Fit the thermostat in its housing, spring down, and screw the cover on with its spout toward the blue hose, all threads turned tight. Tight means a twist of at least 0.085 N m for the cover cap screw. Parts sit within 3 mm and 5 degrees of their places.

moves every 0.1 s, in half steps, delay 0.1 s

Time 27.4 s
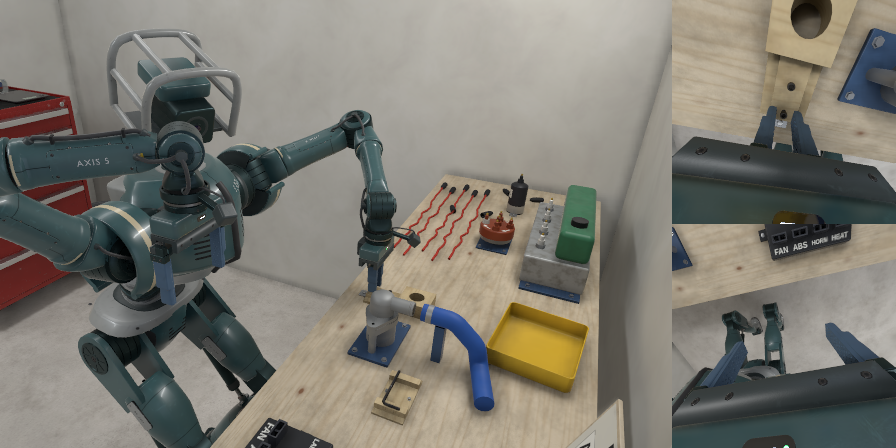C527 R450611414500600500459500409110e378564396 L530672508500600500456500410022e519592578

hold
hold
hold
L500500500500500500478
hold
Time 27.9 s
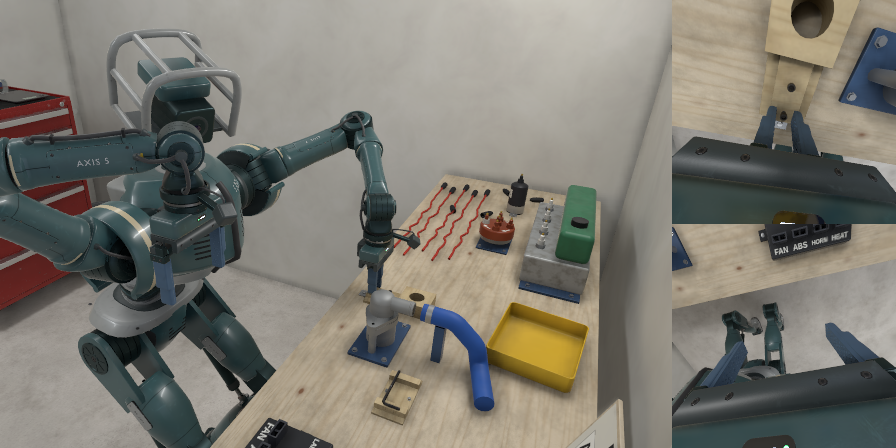C527 R450611414500600500459500409110e378564396 L530673508500600500456500410022e520593578

hold
hold
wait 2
L500498500
L500496500
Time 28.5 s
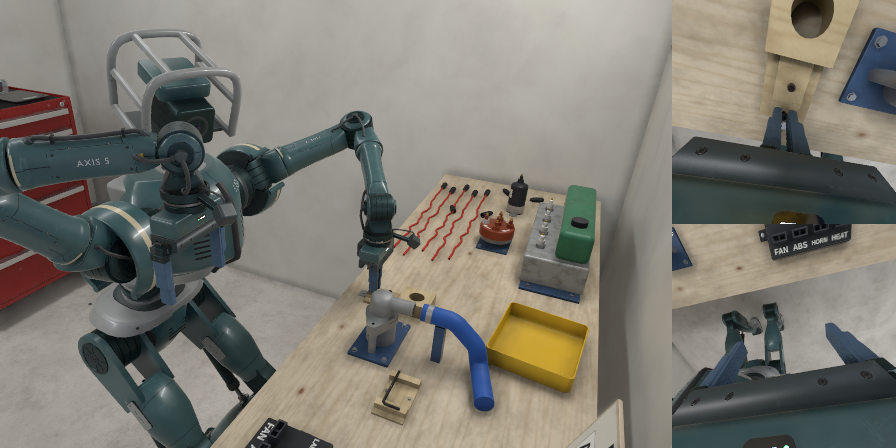C527 R450611414500600500459500409110e378564396 L530673508500600500456500410008e520593578

L500486500500496500500
L500470500500490500500
L500450500500470500500
L501432496500442500500e484464500
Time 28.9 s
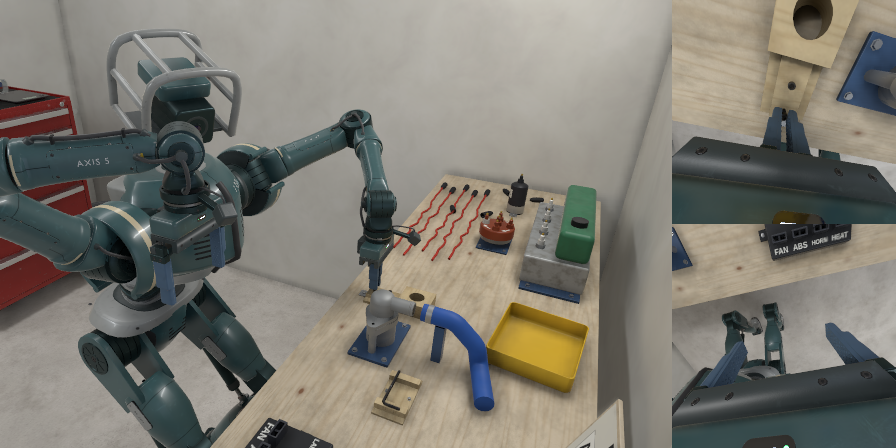C527 R450611414500600500459500409110e378564396 L530668508500600500462500408008e518590579

L503424484500418500500e484452488
L506424466500402500500e488450468
L511438443500394500500e495452442
L516462421500390500500e501456418
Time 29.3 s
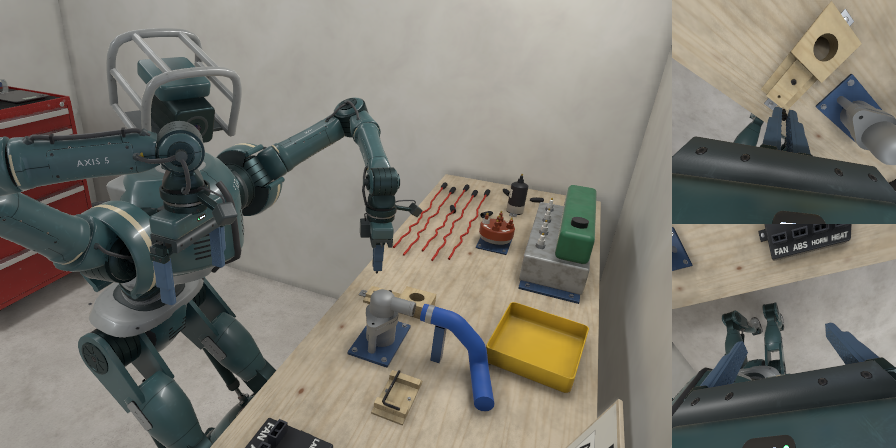C527 R450611414500600500459500409110e378564396 L531654504500600500514500401008e516583576

L519482410499392501500
L518494407497394500500
L516504418499410499500
L512510441499436499500
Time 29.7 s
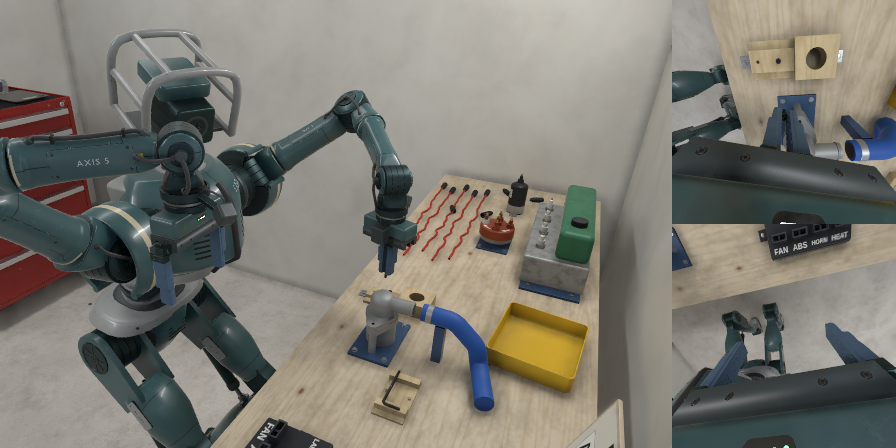C527 R450611414500600500459500409110e378564396 L535649484500600500585500447008e516575552

L506514466499462499500
L503512487
L500508497500496500500
hold
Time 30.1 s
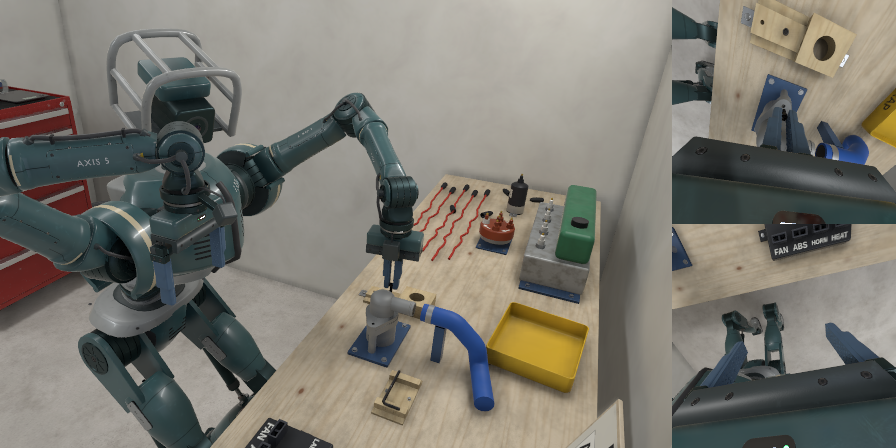C527 R450611414500600500459500409110e378564396 L536651478500600500595500469008e516575547

hold
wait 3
L500502500
L500504500
L500508500
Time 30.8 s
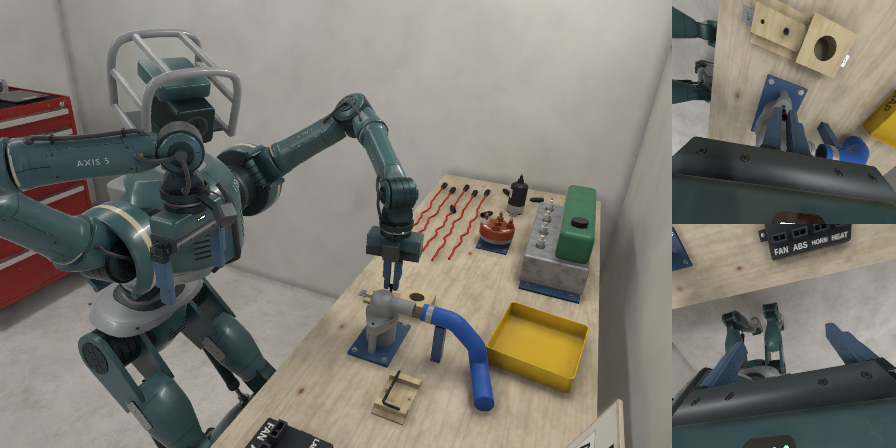C527 R450611414500600500459500409110e378564396 L536652478500600500595500469008e517576547

L500512500
L500514500
L500512500
L500512500
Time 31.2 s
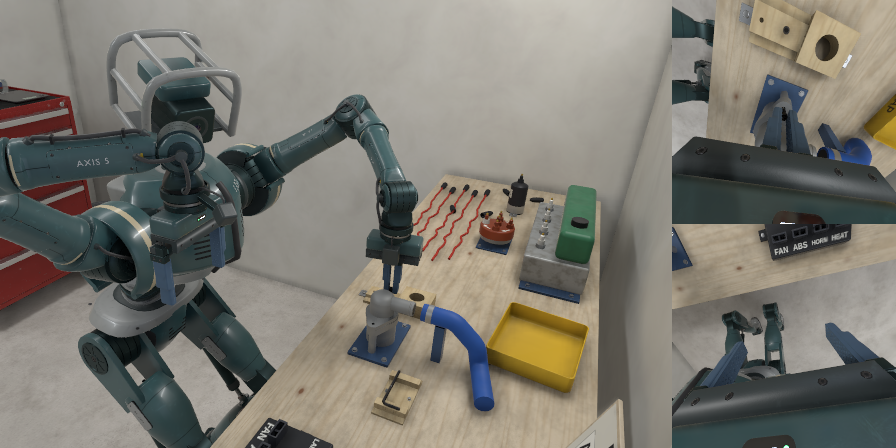C527 R450611414500600500459500409110e378564396 L536654478500600500595500469008e517577546

L501510501
L501508501
L503506500
L501506499
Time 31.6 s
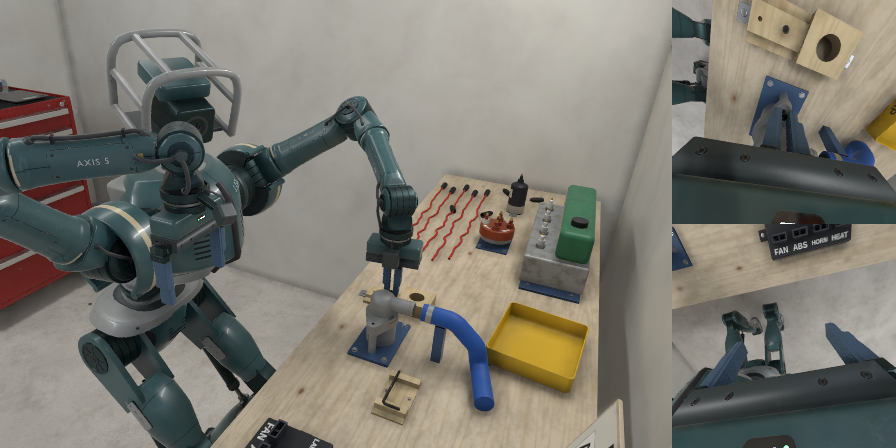C527 R450611414500600500459500409110e378564396 L536656478500600500595500469008e518577546

L500506500
L500506500
L500506500
L500504500
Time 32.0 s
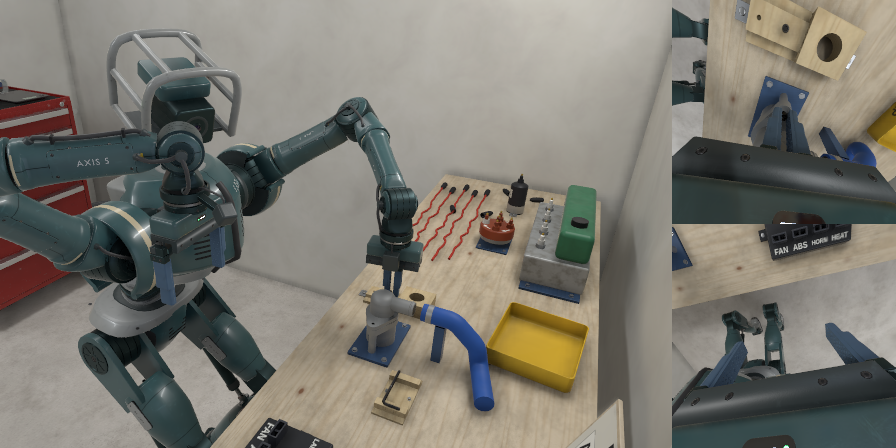C527 R450611414500600500459500409110e378564396 L536657478500600500595500469008e518578546

hold
L500500500
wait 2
L500500500500548500500
L500500500500594500500
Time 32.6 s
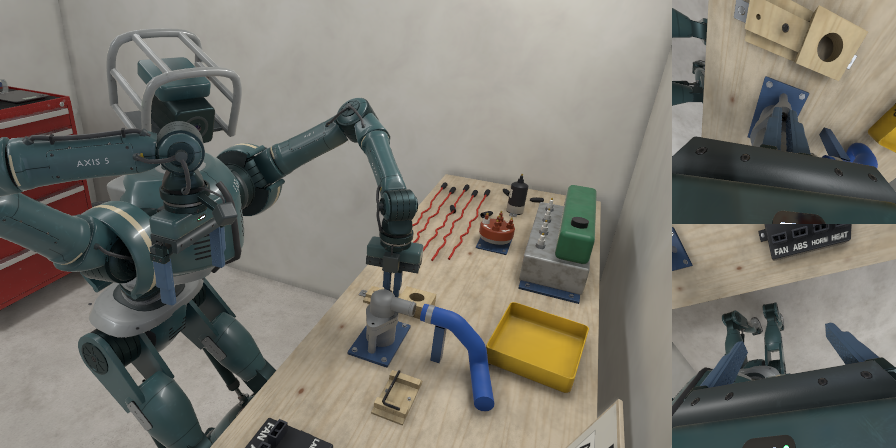C527 R450611414500600500459500409110e378564396 L536658478500600500594500466008e518579546

L500500500500614500500
L500500500500616500500e510520509
L499500501500616500500
L499500501501616499500
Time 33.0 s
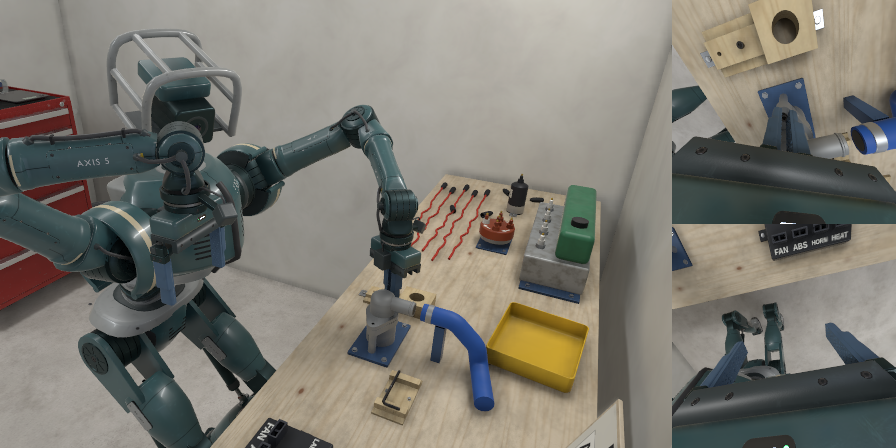C527 R450611414500600500459500409110e378564396 L536658477500600500548500412008e521583548

L499500501503616500500
L499500501503616500500
L500500503501616501500
L499500504501616501500
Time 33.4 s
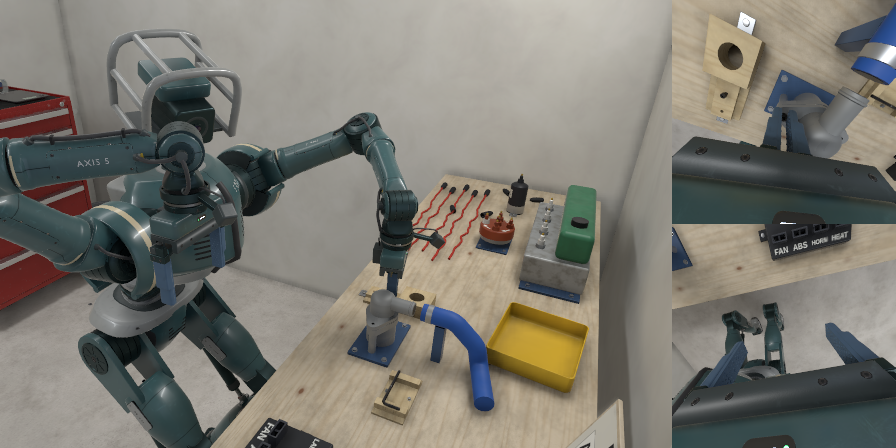C527 R450611414500600500459500409110e378564396 L536658477500600500466500406008e523588550

L499500504501614499500e506514505
L499500504501616499500
L499500504503616500500
L502500504503616500500
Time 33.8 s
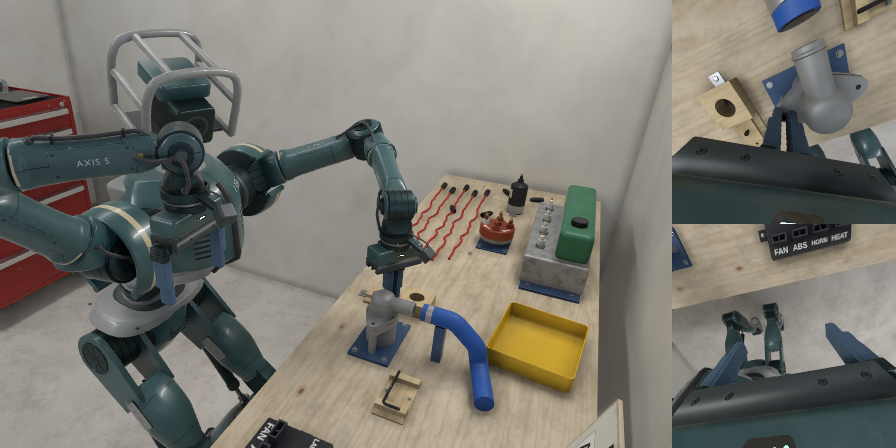C527 R450611414500600500459500409110e378564396 L536658477500600499407500464008e525592551

L502500504503616500500
L502500504503614500500e503510503
L502500504501614499500
L503500505501616499500
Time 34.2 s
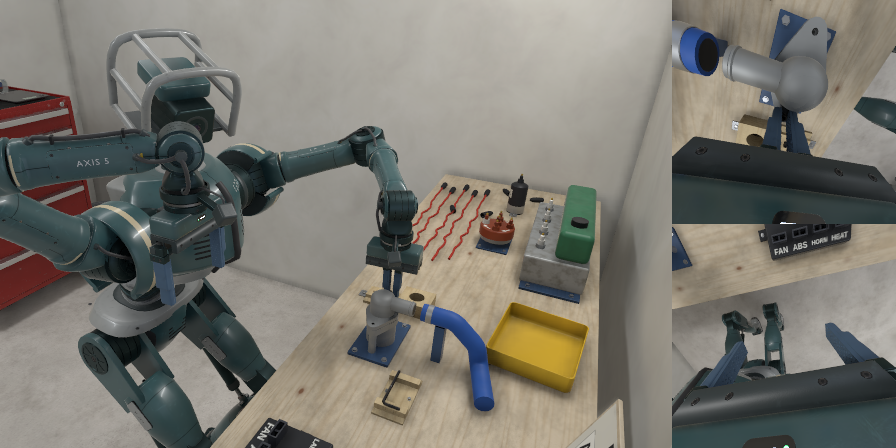C527 R450611414500600500459500409110e378564396 L536658477500600499411500546008e526596551

L504500504501616499500
L504500504501616499500
L504500504501616499500e501508501
L503500503501616499500
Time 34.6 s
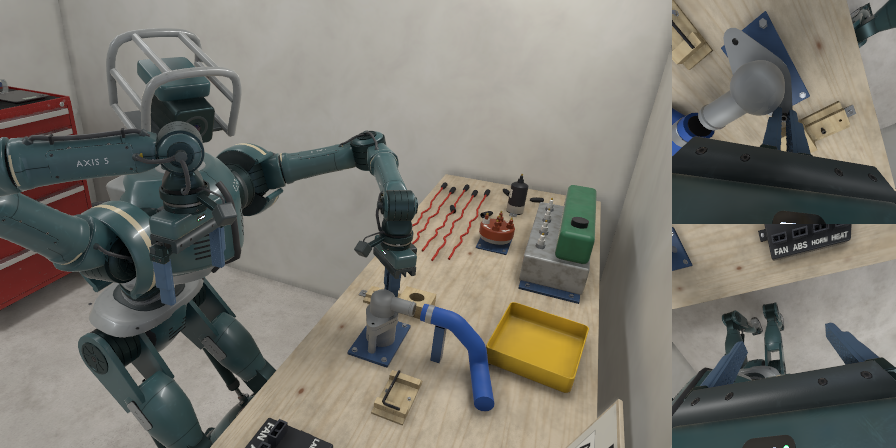C527 R450611414500600500459500409110e378564396 L536658477499600499486500599008e527600552

L504500501503616497500
L504500501501616499500
L504500501501616499500
L504500501500606497500e501504501
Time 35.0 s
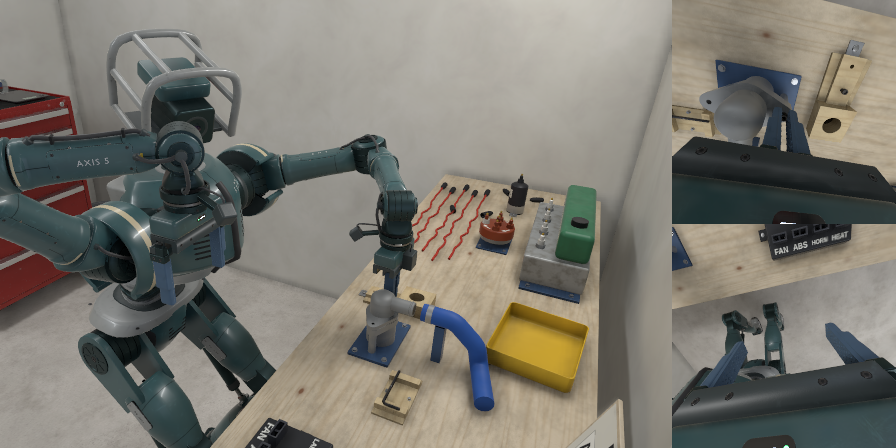C527 R450611414500600500459500409110e378564396 L536658477499600500565500576008e528602552

L503500500499570499500
hold
L503500500501504499500
hold
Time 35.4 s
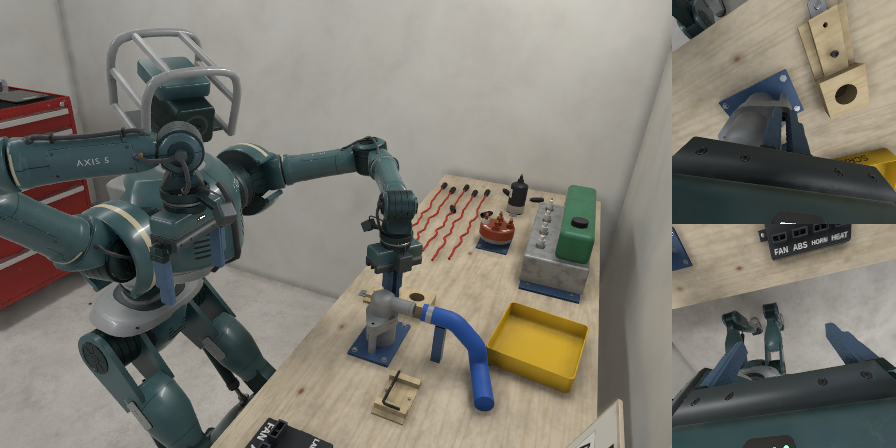C527 R450611414500600500459500409110e378564396 L536658477500600500590500543008e528602552

hold
L503500500500498500510
L503500500500498500507
hold
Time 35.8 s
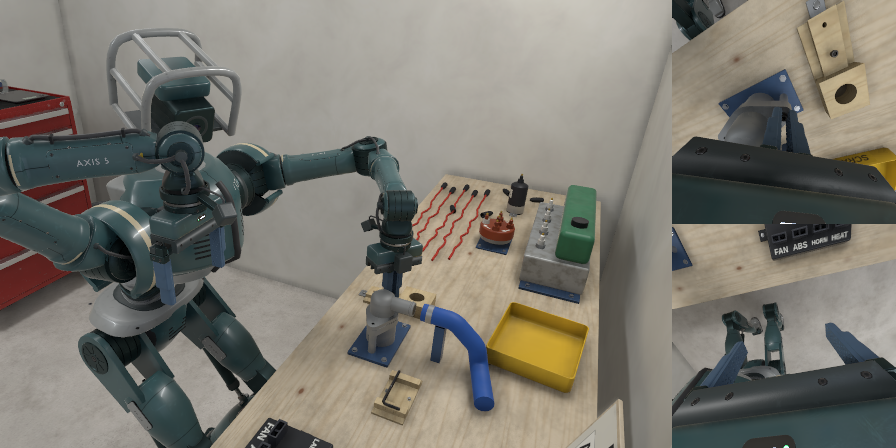C527 R450611414500600500459500409110e378564396 L536658477500600500590500543011e528602552

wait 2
L500500500
L501498501
L500490503
L502482504500496500500
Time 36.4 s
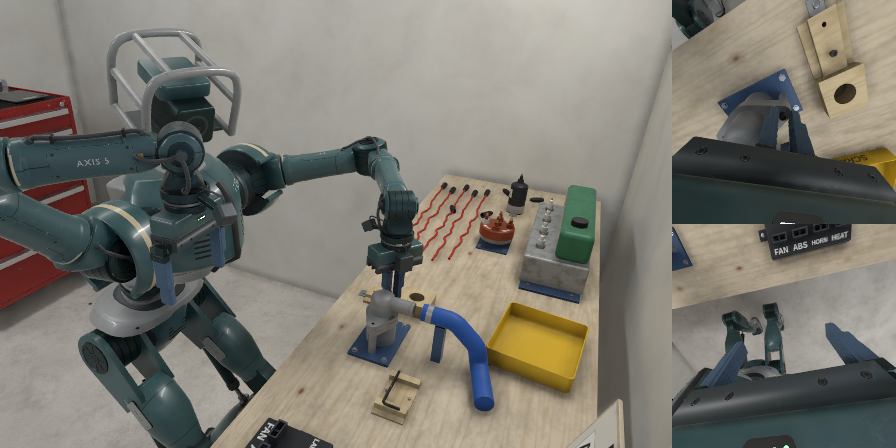C527 R450611414500600500459500409110e378564396 L537658478500600500590500543015e528602552

L502474513500478500500
L503472524499456499500
L504478535499426499500
L504490544500404500500e492486539
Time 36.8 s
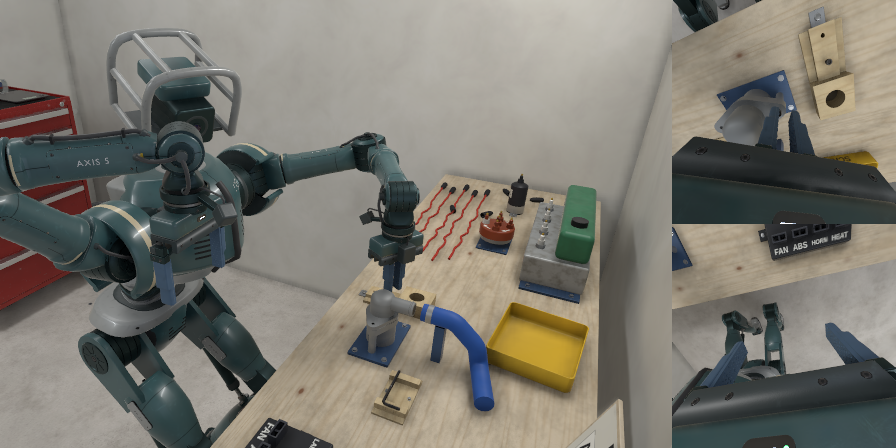C527 R450611414500600500459500409110e378564396 L537653480500600500582500557015e527600555

L504500549500392500500e490486545
L504506549500388500500e490494547
L504508549499388501500e490496545
L504512549499386501500e489496546
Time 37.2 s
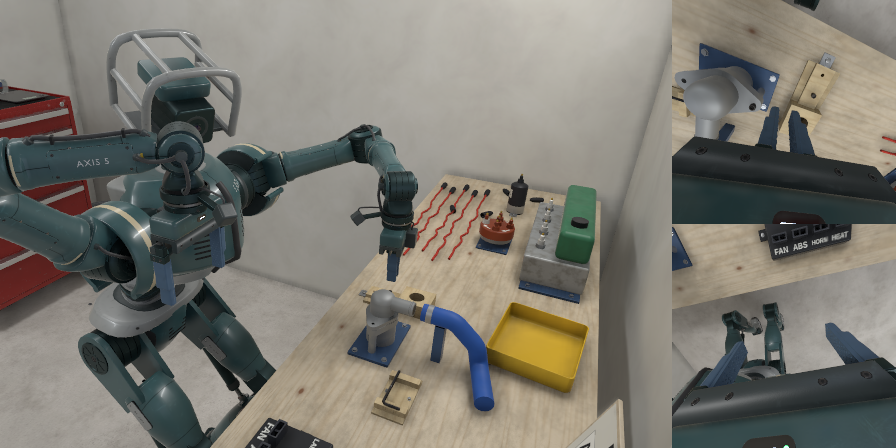C527 R450611414500600500459500409110e378564396 L538652490501600500521500598015e525598564

L504516544500388500500e488498540
L504522541500390500500e489502536
L503530532500398500500e492506530
L502538525500410500500e496508520
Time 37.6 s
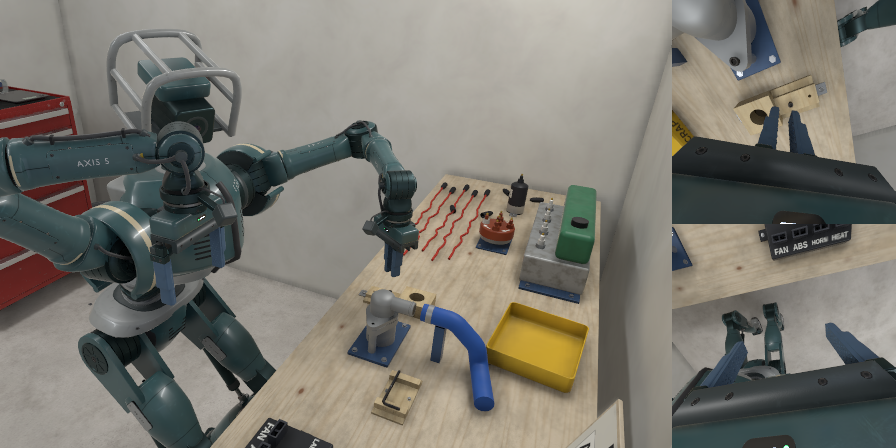C527 R450611414500600501459500409110e378564396 L539657501500600500435500576015e523598574

L502540515500438500500
L501538508500464500500
L500528503500484500500
L500518500
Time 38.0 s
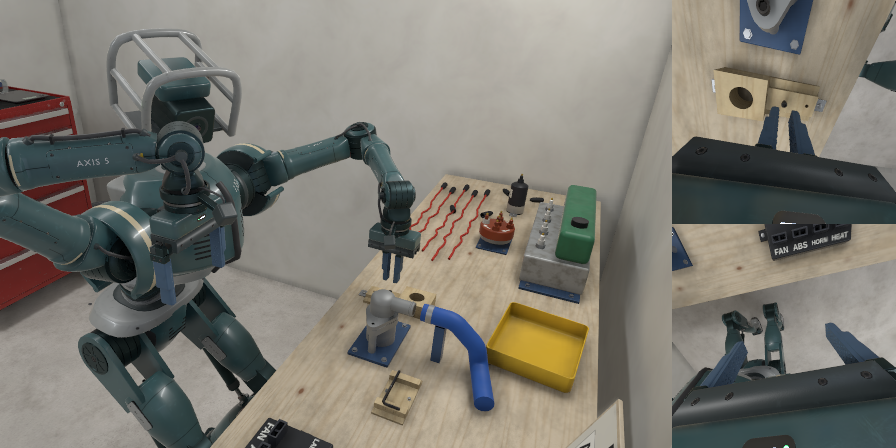C527 R450611414500600500459500409110e378564396 L539665504500600500410500544015e523600576

hold
L500502500
hold
hold
hold
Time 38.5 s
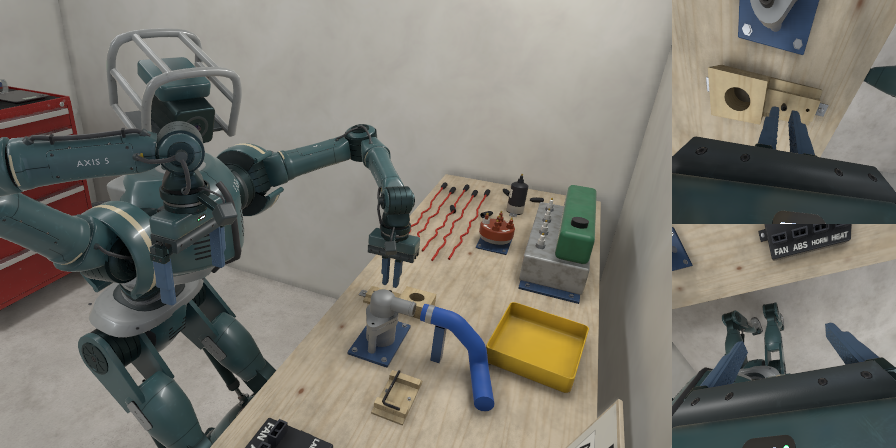C527 R450611414500600500459500409110e378564396 L539666504500600500410500543015e523601576

L500504500500500500507
L500510500
L500520500
L501524501
L500524500
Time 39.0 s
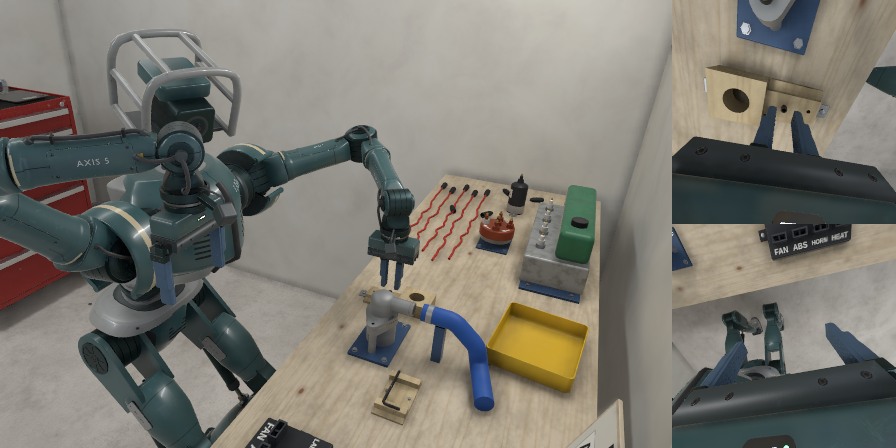C527 R450611414500600500459500409110e378564396 L539669504500600500410500543022e523602576

L501518499
L500512500
L500506500
L500502500
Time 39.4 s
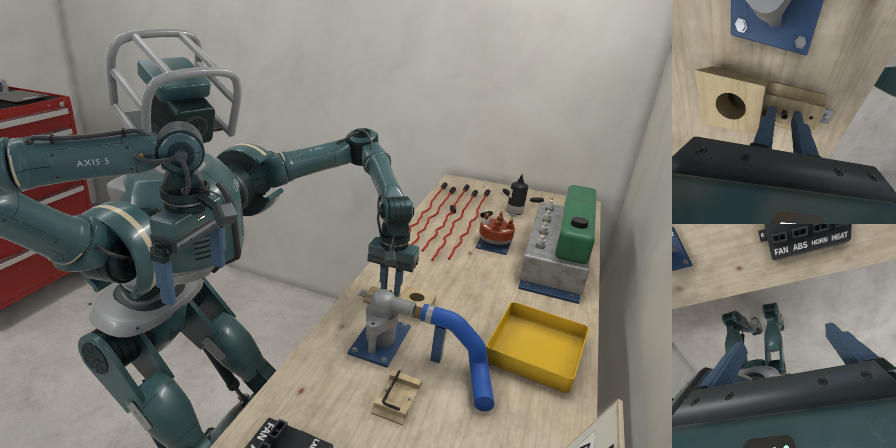C527 R450611414500600500459500409110e378564396 L539672504500600500410500543022e524603575

hold
hold
L500500500500500500478
hold
hold
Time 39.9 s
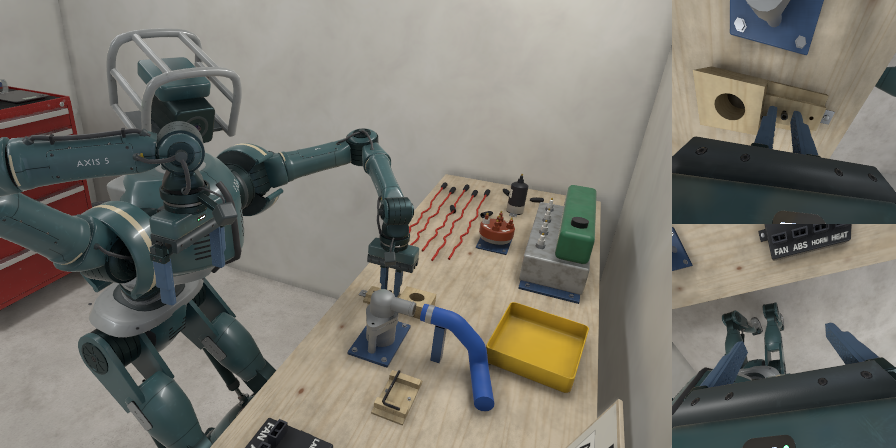C527 R450611414500600500459500409110e378564396 L539673504500600500410500543012e524604575

hold
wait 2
L500498500
L500494500
L500484500500496500500
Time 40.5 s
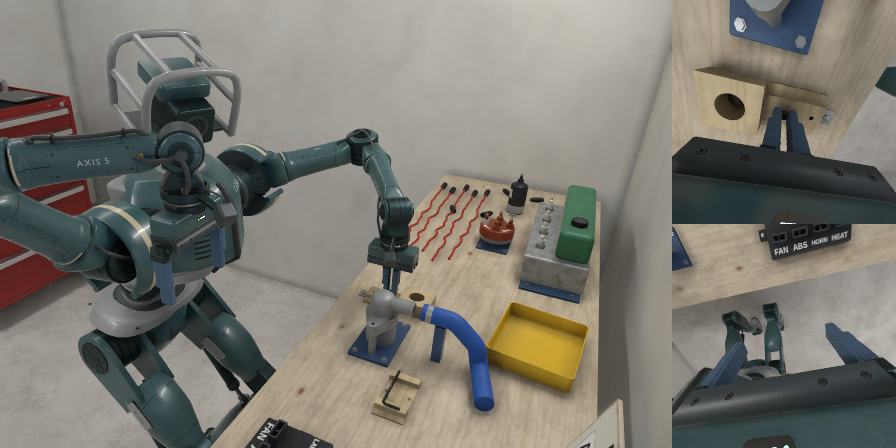C527 R450611414500600500459500409110e378564396 L539673504500600500410500543009e524604575

L500472500500490500500
L500454500500470500500
L500432500499440499500e490464502
L500418497499414499500e489456498
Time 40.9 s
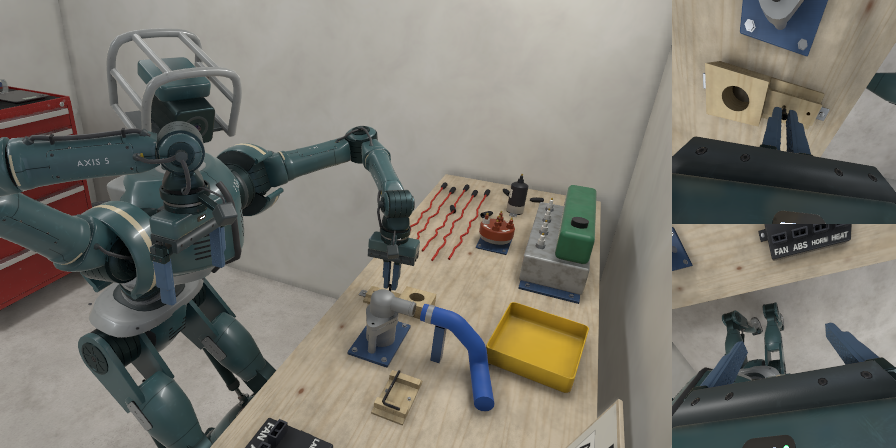C527 R450611414500600500459500409110e378564396 L539665504500600500404500528009e522599576

L499414492500398500500e488454492
L494422476499392501500e491452476
L486434456499390501500
L479452436500390500500
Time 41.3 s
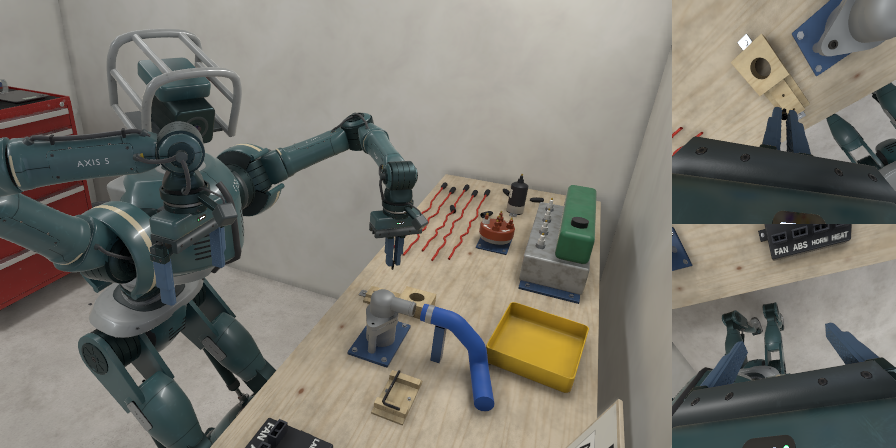C527 R450611414500600500459500409110e378564396 L539649501500600500406500465009e520592574

L478468422500388500500
L476482412499388499500e498462418
L475492408497388500500e492464413
L475498408497388500500e488468411
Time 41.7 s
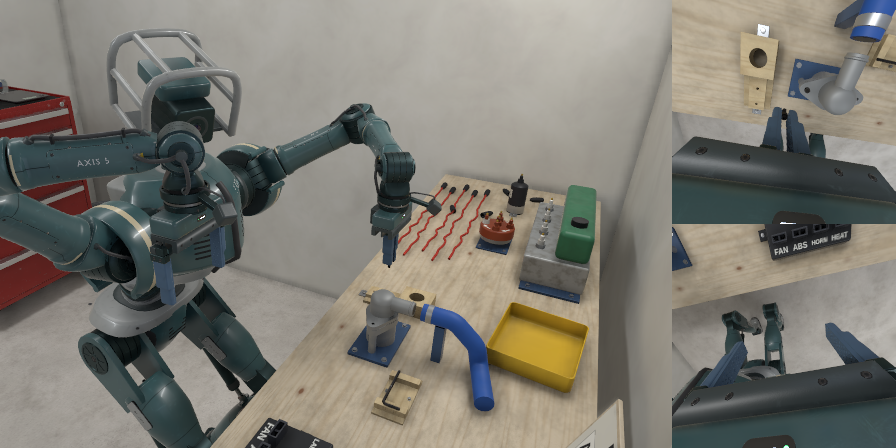C527 R450611414500600500459500409110e378564396 L533641483500600501471501404009e520581555

L475500408499386501500e483474408
L475502411500390500500
L475504414499396499500
L477512426499410499500
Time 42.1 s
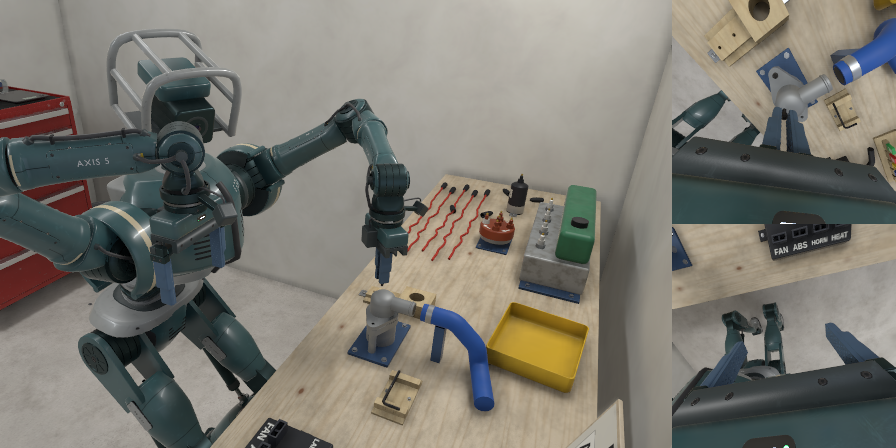C527 R450611414500600500459500409110e378564396 L529641467500600501541501409009e517577540

L484528449497434500500
L493540472499462501500
L496542489
L498534496500496500500
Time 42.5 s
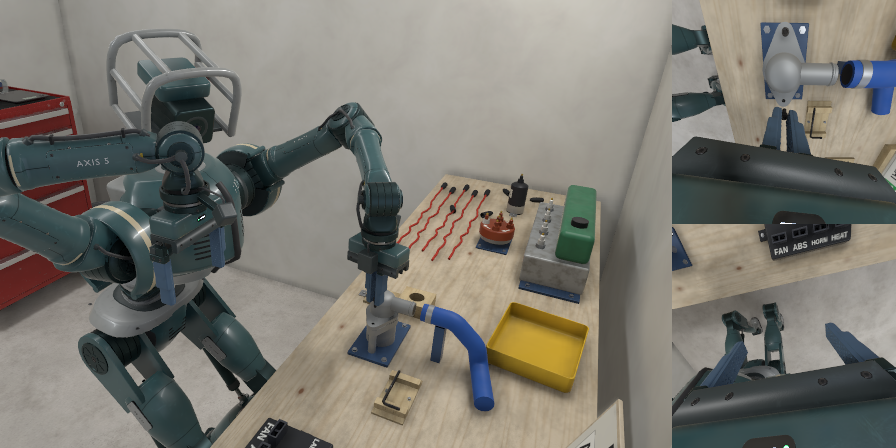C527 R450611414500600500459500409110e378564396 L525647455500600500580500440009e514577527

L500522500
L501512501
hold
hold
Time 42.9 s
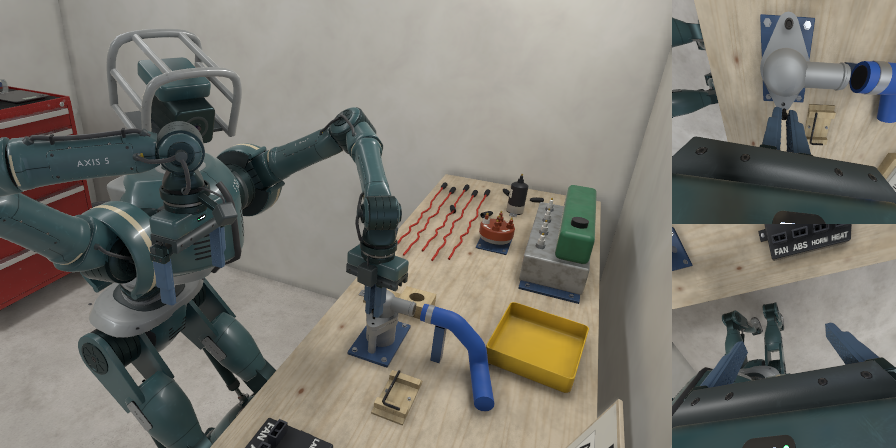C527 R450611414500600500459500409110e378564396 L525652454500600500581500441009e515579526

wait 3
L499500501
L499502501
L500506503
L500510503
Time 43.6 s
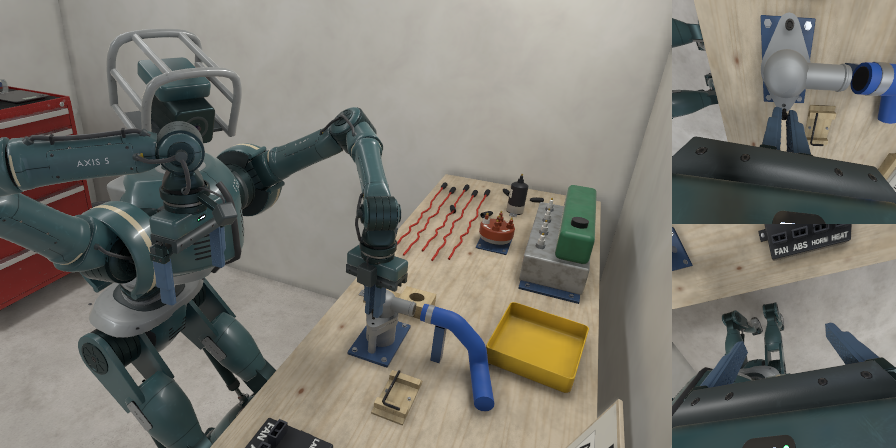C527 R450611414500600500459500409110e378564396 L525653455500600500581500441009e515579527

L500512503
L499512501
L500512500
L501510499
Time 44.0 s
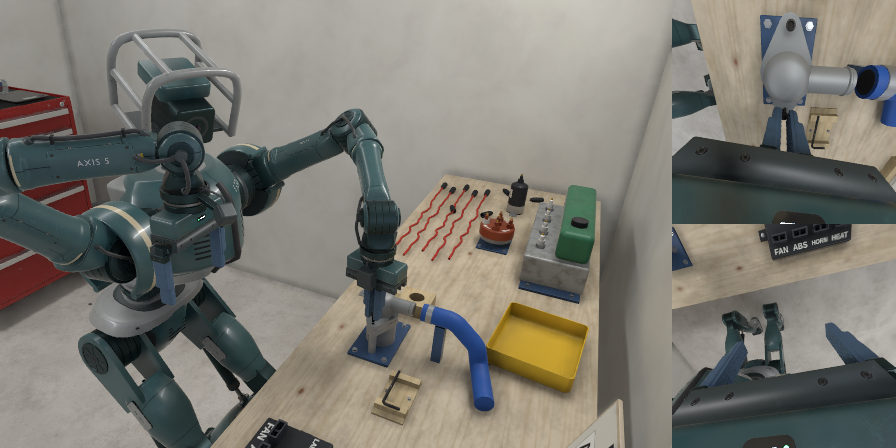C527 R450611414500600500459500409110e378564396 L525655455500600500581500441009e515580527

L501508499
L500506500
L500506500
L500506500
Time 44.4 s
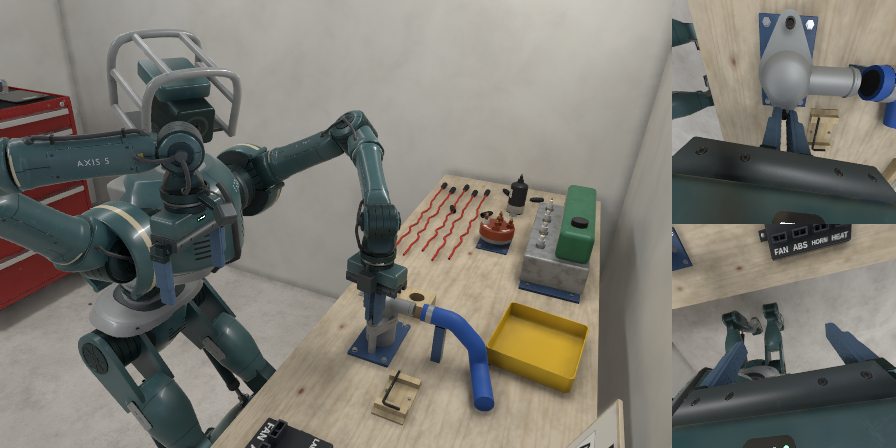C527 R450611414500600500459500409110e378564396 L525656455500600500581500441009e515581526

L503506500
L501506501
L500504500
L500502500
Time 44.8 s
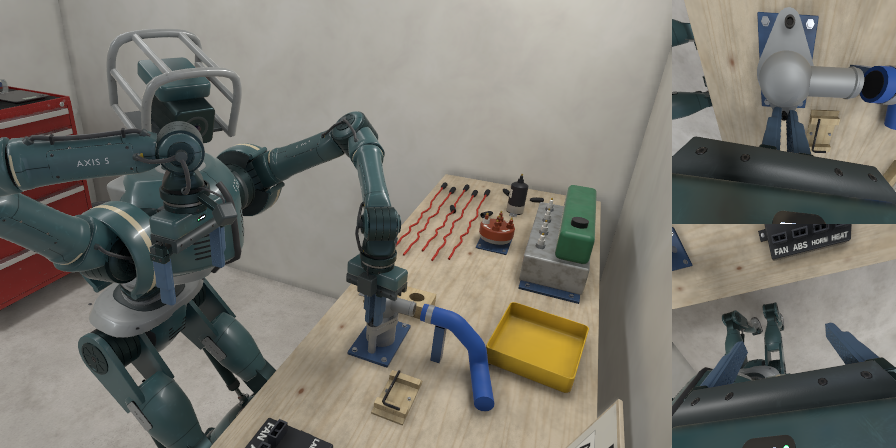C527 R450611414500600500459500409110e378564396 L525658455500600500581500441009e516582526

hold
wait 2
L500500500500550500500
L500500500500600500500
L500502500500620500500
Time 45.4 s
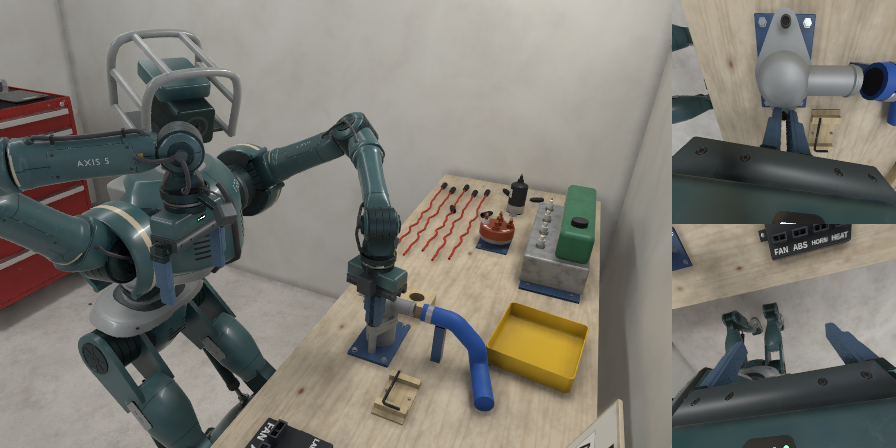C527 R450611414500600500459500409110e378564396 L525658455500600500572500431009e516582526

L500500500500620500500
L500500500500620500500e510518506
L500500500501620499500
L500500500501620499500
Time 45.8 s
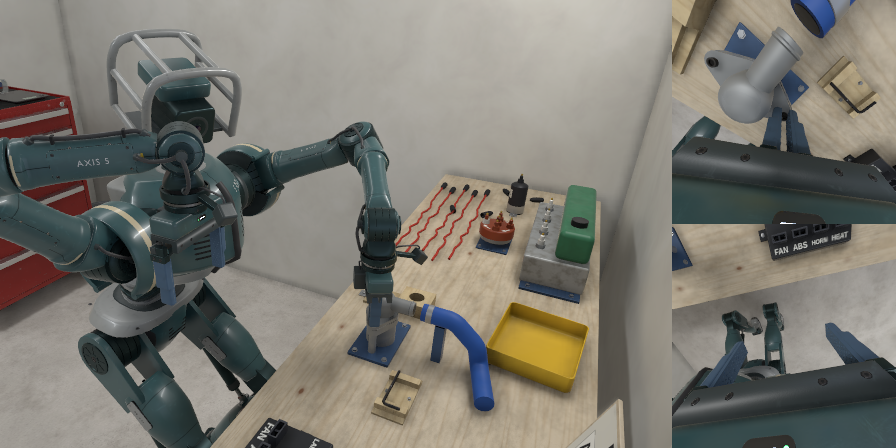C527 R450611414500600500459500409110e378564396 L525658455500600500493500400009e519588528

L500500500500622500500
L500500500500622500500
L500500500500622500500
L500500500500620500500
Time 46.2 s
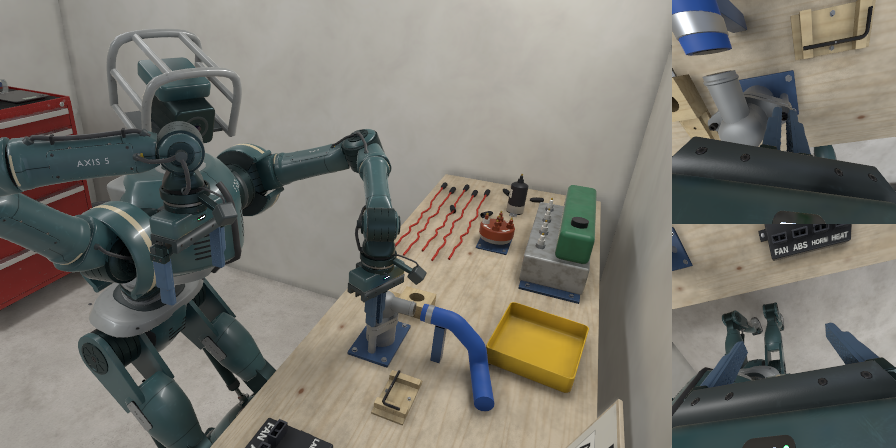C527 R450611414500600500459500409110e378564396 L525658455500600500412500452009e522594529

L500500500500620500500
L500500500501620499500
L500500500501622499500e503510500
L500500500501622499500
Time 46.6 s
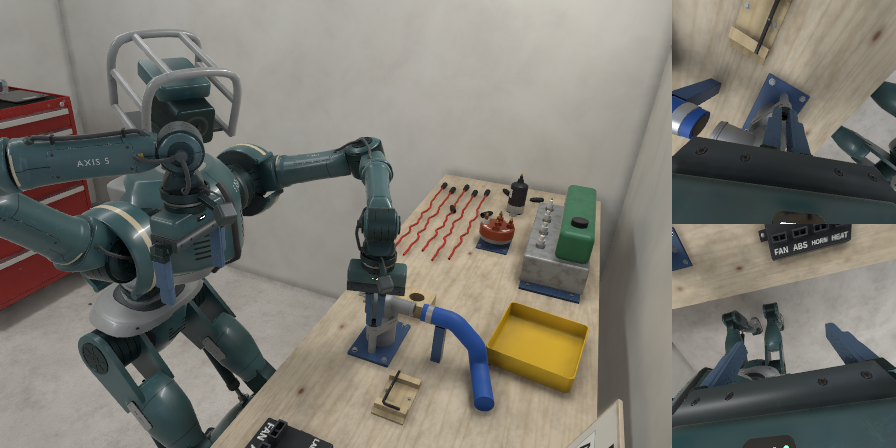C527 R450611414500600500459500409110e378564396 L525658455500600500404500527009e523597530

L500500500500622500500
L499500501501622501500
L499500501501622499500
L499500501501620499500
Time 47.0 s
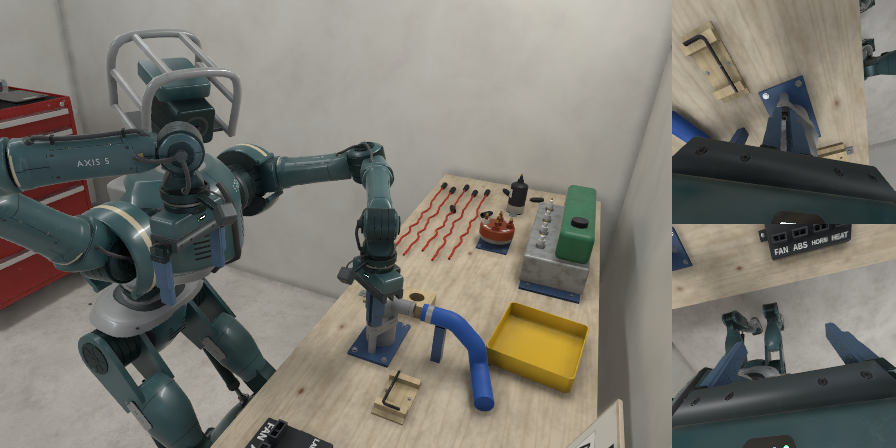C527 R450611414500600500459500409110e378564396 L525658455500600500461500592009e524600530

L499500501503620500500
L499500501501624501500
L499498501501622501500e501506499
L499498501503622500500
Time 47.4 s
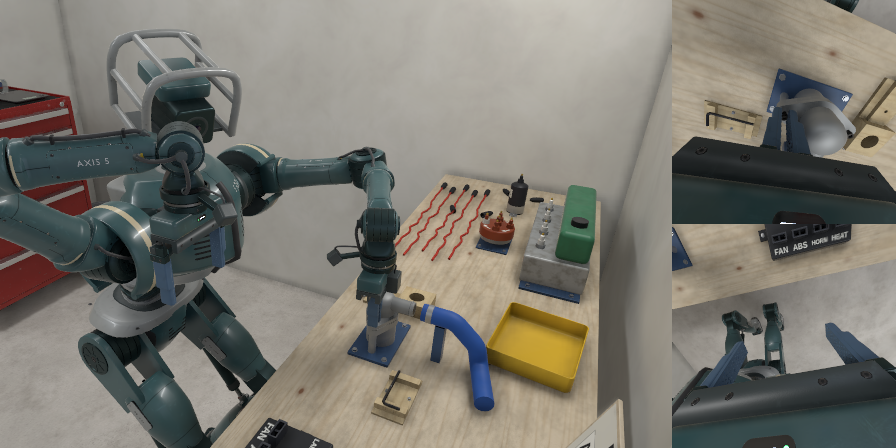C527 R450611414500600500459500409110e378564396 L525658455500600499557500582009e525603530

L499498501501610499500
L499498501500570500500
L499498501500528500500
hold
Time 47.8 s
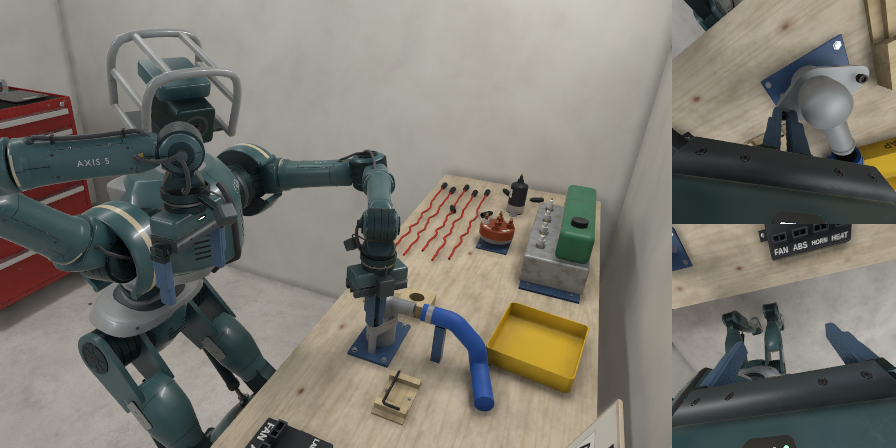C527 R450611414500600500459500409110e378564396 L525658455500600499595500532009e525605530

hold
L499498501501500501510
L499498501501500501506
hold
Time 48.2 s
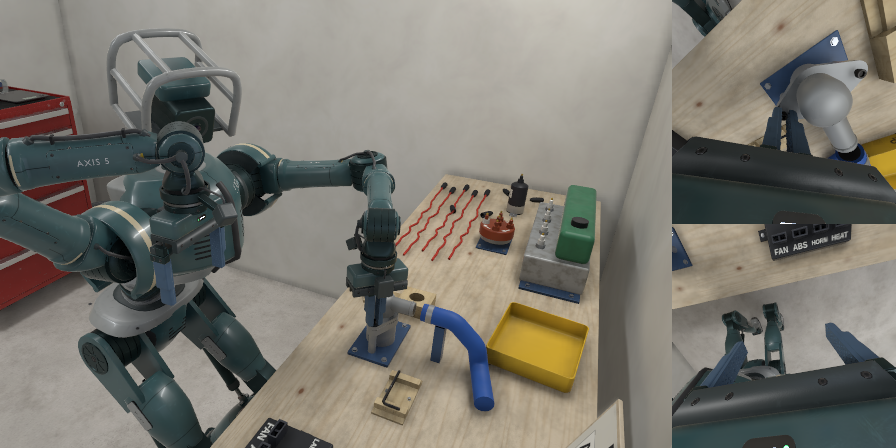C527 R450611414500600500459500409110e378564396 L525658455500600500595500530009e525605530

L499498501500498500500
hold
hold
L500498500500490500500
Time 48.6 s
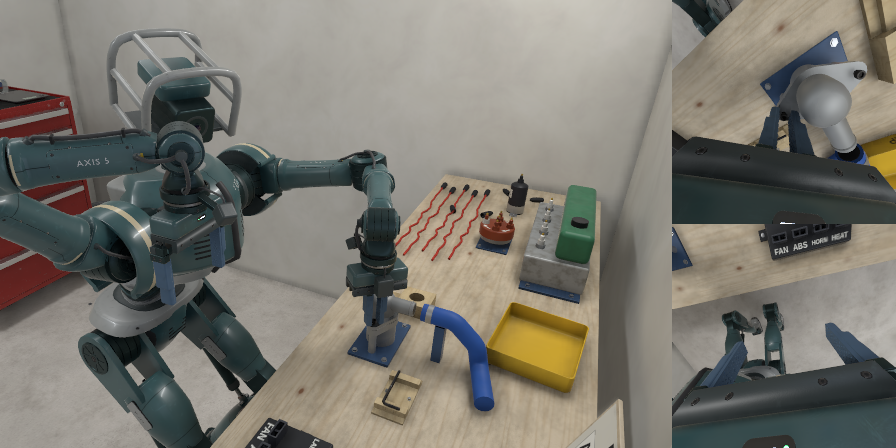C527 R450611414500600500459500409110e378564396 L525658455500600500595500531015e525605530

L500492497500450500500
L498486496500408500500
L498486496500388500500
L498492496500382500500e494478495
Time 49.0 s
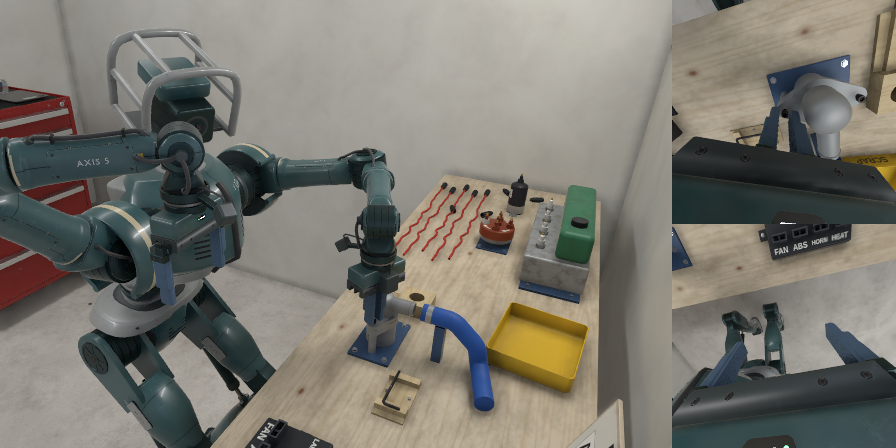C527 R450611414500600500459500409110e378564396 L525656454500600500572500569015e525603530

L499498499500382500500
L500498500500382500500
L500500500499380501500
L501500499497382500500
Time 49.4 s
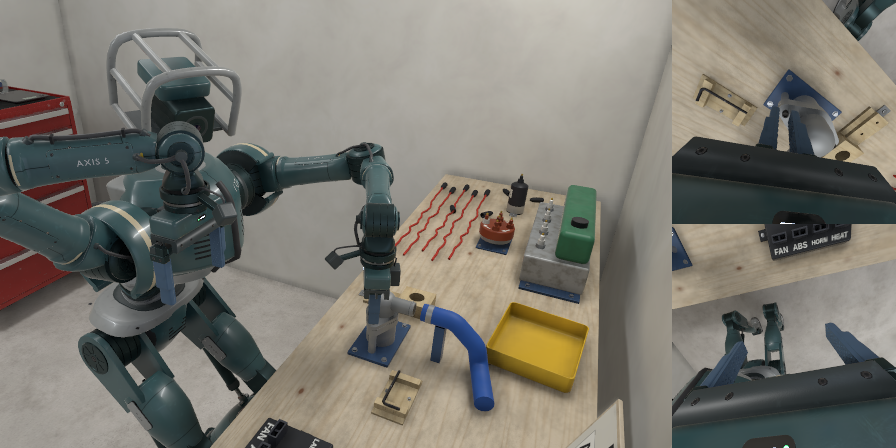C527 R450611414500600500459500409110e378564396 L525655454500600501493499600015e524600529

L500500500500382500500e494482500
L500500500500380500500
L500498500500380500500
L500500500499382501500
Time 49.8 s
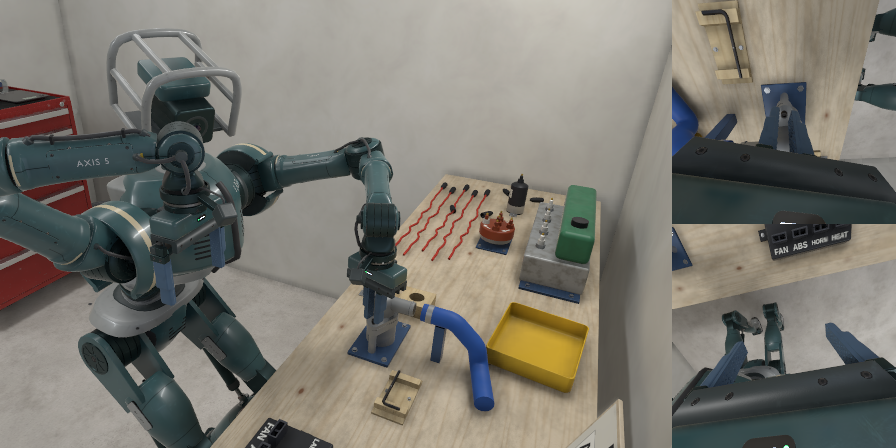C527 R450611414500600500459500409110e378564396 L525655454500600500419500559015e523596529

L500500500497382500500e493478499
L500500500499382499500
L500500500500380500500
L500500500500380500500
